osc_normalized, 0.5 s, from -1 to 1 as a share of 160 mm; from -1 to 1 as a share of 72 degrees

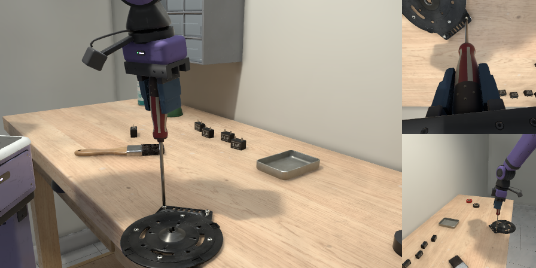R 696 101 200, 10 13 -99, -84 54 -2, 27. Camera 836 -494 331, -12 95 -29, 99 13 1

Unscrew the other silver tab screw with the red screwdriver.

[-0.015, 0.004, -0.001, -0.006, -0.001, 0.580, 0.63]
